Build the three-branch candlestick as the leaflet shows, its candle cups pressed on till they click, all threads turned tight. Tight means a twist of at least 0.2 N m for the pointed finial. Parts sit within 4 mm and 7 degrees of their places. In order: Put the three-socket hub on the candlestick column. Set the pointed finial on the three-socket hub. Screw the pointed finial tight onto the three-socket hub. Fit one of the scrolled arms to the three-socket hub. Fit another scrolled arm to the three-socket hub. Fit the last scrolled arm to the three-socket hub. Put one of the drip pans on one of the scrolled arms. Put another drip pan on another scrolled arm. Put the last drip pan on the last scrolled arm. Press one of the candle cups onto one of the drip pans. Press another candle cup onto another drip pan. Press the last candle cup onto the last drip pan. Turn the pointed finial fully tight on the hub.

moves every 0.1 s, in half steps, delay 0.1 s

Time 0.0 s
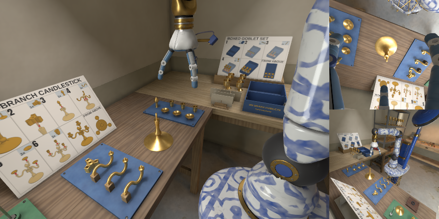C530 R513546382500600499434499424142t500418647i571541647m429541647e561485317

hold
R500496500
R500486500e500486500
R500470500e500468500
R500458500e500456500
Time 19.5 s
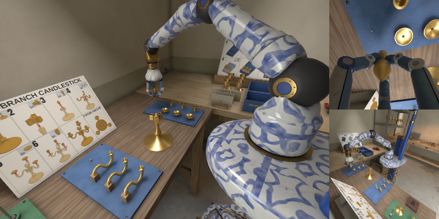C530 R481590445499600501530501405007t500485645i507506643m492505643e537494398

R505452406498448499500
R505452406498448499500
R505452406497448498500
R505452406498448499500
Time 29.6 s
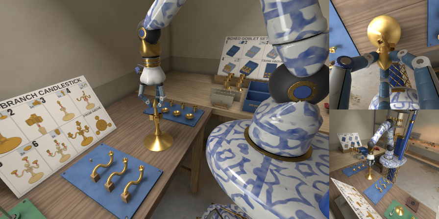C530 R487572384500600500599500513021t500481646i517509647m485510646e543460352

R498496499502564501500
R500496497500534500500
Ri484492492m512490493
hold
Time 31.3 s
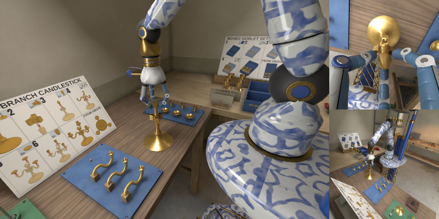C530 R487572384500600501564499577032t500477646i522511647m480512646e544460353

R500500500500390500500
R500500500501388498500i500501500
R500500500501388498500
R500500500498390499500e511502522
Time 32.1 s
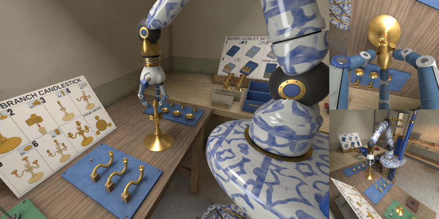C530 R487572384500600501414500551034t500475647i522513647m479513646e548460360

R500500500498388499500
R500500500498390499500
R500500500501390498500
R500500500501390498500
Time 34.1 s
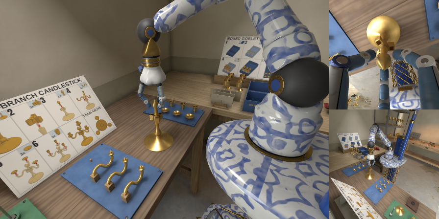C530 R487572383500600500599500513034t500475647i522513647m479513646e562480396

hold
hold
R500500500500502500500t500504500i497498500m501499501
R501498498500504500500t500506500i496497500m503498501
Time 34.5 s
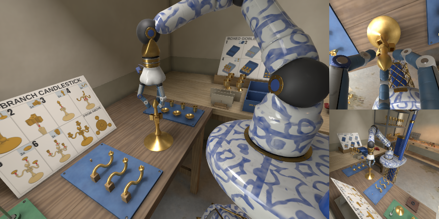C530 R487572384500600500598500518034t500475647i522513647m479513646e562483399

R501500498500504500500t500506500i496497500m504497500
R500500500500506500500t500506500i495497500m505497500
R500500500500514500500i495498500m505497500
R500500500500526500500t500500499i499500500m505497500
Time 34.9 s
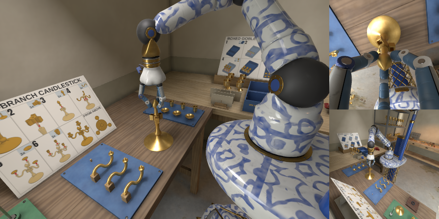C530 R487572384500600500599500515024t500481647i518510647m482510647e562483399

R501500498500548500500t500505498i495497498m504497498
R500500500502572501500t500510495i489494494m509494494e497478481
R500500500502592501500t500514494i483491491m514491491
R500498500499602502500t500514494
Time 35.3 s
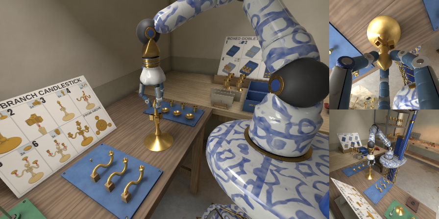C530 R487572383500600500596500473021t500482647i518509647m484510647e561478394

R501498498499608502500t500513494
R501498498500608503500
R501496498502608501500
R501496498500610500500
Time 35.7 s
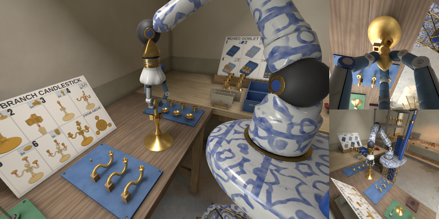C530 R487572384500600500557500418021t500482647i517509647m485509646e559472388

R501496498499610502500
R501496498500608503500
R501496498500608500500
R501496498499608502500
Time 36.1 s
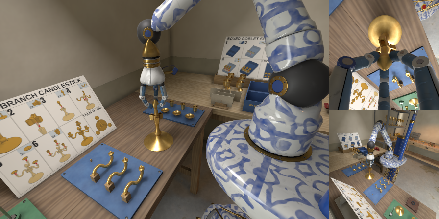C530 R487572384500600500481500402021t500482647i517509647m484509646e556467379

R501496498499608502500
R500496497502608501500
R500496497500608500500e489490473
R500496497499610502500
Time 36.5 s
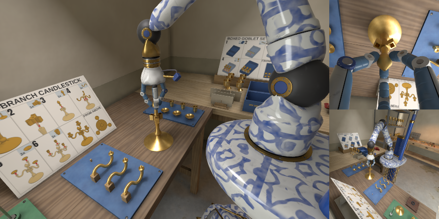C530 R487573384500600500417500445021t500482647i517509647m484509646e553463372

R500496497500610503500
R500496497502608501500
R500496497500608500500
R500496497499608502500
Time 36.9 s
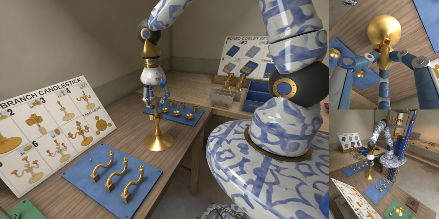C530 R487573384500600500402500521021t500482647i516509646m484509646e551462366

R500496497500608503500
R498496499502608501500
R498496499500610500500
R498496499499610502500
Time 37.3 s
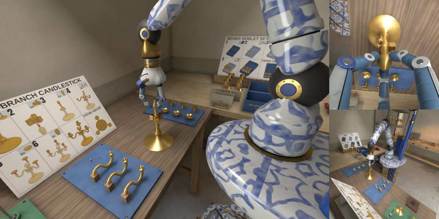C530 R487573384500600500447500585021t500482647i516509647m484509646e548461362

R498496499500608503500e496496488
R498494499502608501500
R498494499500608500500
R498496499500610500500
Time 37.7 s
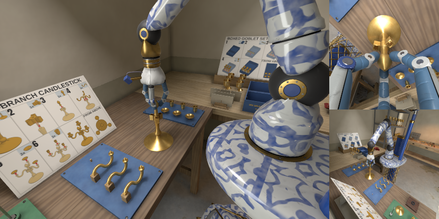C530 R487573384500600500523500597021t500482647i516510647m484509647e547460359

R500496500502610501500i486490492m515491492
R501494498502608501500
R501494498500608503500
R500496500499606502500
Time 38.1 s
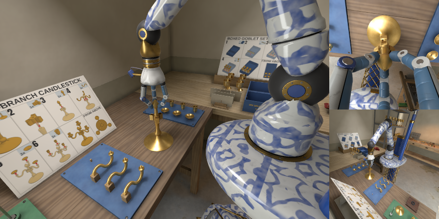C530 R487573384500600500586500551021t500483647i517509647m484510646e545460356

R500496500500588500500i484490491m513490492
R501494498500564500500
R501494498500534500500
hold
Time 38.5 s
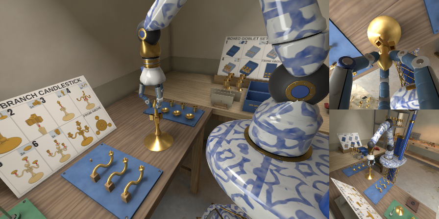C530 R487573384500600500599500489021t500482647i517509647m485510646e544460353

hold
Rt500509496i487493493m510493494
R501496498500494500500t500503499i496498498m503498498
R501496498500486500500t500499500i501500500m499500500
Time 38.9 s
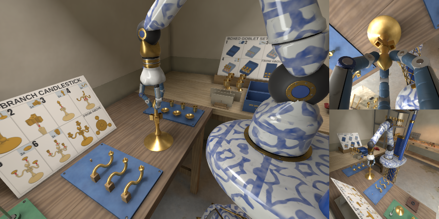C530 R487573384500600500599500485021t500482647i517509647m485509646e543460353

R501496498500474500500t500499500i501500500m499501500
R502496501500452500500t500498500i501500500m499501500
R502498501500428500500t500498500i501500500m498502500
R500500500500408500500t500495499i504502499m496503500e510500517
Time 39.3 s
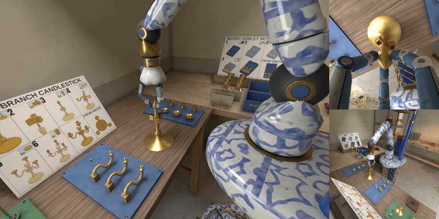C530 R487572384500600500600500505025t500480647i519510647m483510647e544460353

R500500500501398498500i503502499m496502500
R502500501501392498500
R500500500500390500500t500499500i500501500
R500500500498390499500
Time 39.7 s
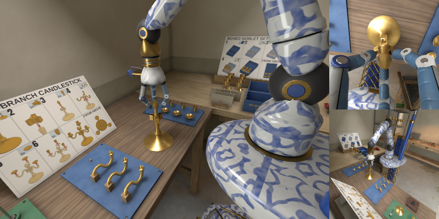C530 R487572384500600500572500570033t500475646i522512646m479512647e546460356

R500500500500392497500
R502500501501392498500
R500498500500392500500
R500498500500390500500e512504521
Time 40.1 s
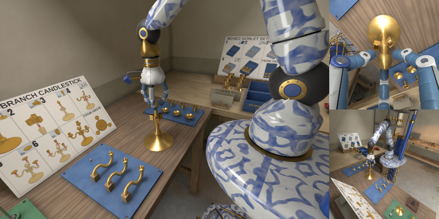C530 R487572384500600500500500600034t500475646i522512647m479512647e547460359

R500500500500390497500
R502500501500390497500
R500500500500392500500
R500500500500392500500
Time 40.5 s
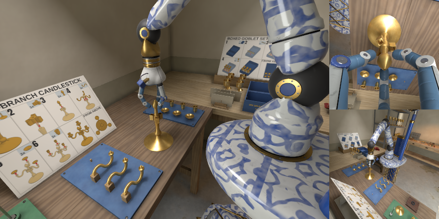C530 R487572384500600500428500569034t500475646i522512647m479512647e549461363

R500500500500392497500
R500500500500390497500e511508530
R500500500501390498500
R502500501500392500500
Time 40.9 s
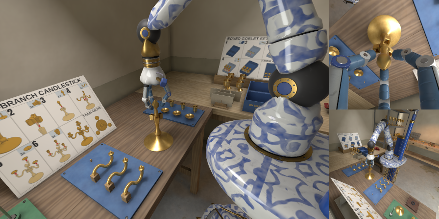C530 R487572383500600500400500497034t500475646i522512647m479512647e551462368

R500500500498392499500
R500500500500390497500
R500500500501390498500e515516535
R500500500500392500500
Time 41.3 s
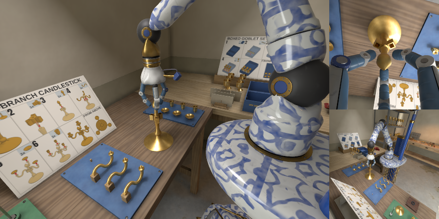C530 R487572384500600500440500420034t500475646i522512647m479512647e555465376

R502500501500392500500
R500500500501392498500
R500500500501390498500
R500502500500390497500
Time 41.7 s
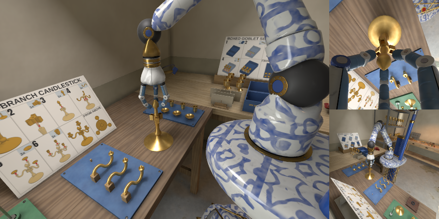C530 R487572384500600500506500400034t500475646i522512647m479512647e557468381

R500502500500392497500e516532547
R500500500500392500500
R500500500500392500500
R500500500500392497500
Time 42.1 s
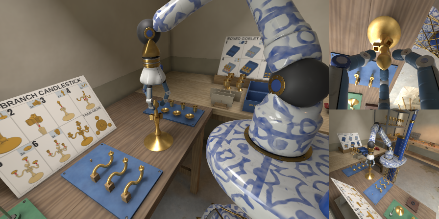C530 R487572384500600500576500435034t500475646i522512647m479512647e560474390

R500500500500394497500
R500500500500412500500
R500500500500438500500e507536532
R500500500500466500500
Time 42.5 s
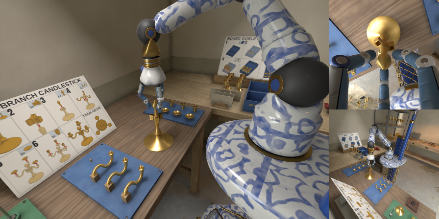C530 R487572384500600500600500503034t500475646i522512647m479512647e562481398

hold
hold
hold
R500500500500502500500t500503500i498499500m503498500
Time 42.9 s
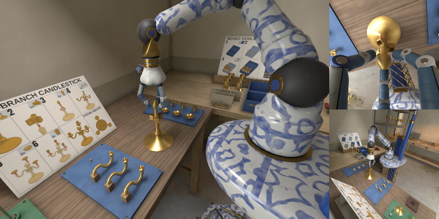C530 R487572384500600500598500518034t500475646i522512647m479512647e563484401

R500500500500504500500t500505500i496498500m504497500
R501500498500504500500m504497500
R500500500500506500500t500505500i496498500m505497500
R500500500500514500500t500505500i496497500m505498500
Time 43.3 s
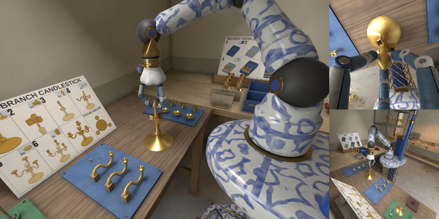C530 R487572384500600500599500516026t500479647i519511647m482510647e563484400

R500500500500526500500t500499500i496497500m501500500
R500500500500548500500t500503499i496498499m504497498
R500500500500572500500t500507496i491496495m509494495
R500500500500592500500t500511495i488495493m512491493
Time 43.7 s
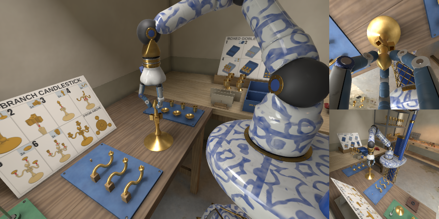C530 R487572384500600500600500496024t500480647i518509647m484510647e562482398

R500498500500602503500t500511495i487495493m512490493e493468468
R500498500500608503500t500512495i485494493m513489492
R500498500500608503500m514489492
R500496500500608500500i485494493
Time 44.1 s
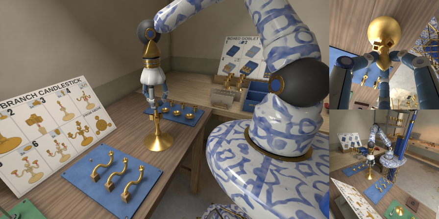C530 R487573384500600500572500431021t500481646i517509646m485510646e560475392

R501496498500610500500m514489492
R501496498500610500500
R500496500500608503500
R500496500500608503500
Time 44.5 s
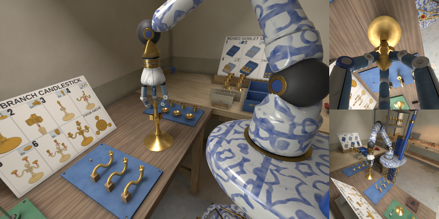C530 R487573384500600500501500400021t500481646i516509646m484509647e557469383

R501496498500610500500
R500496500500608500500
R500496500499608502500e491488472
R501496498500608503500
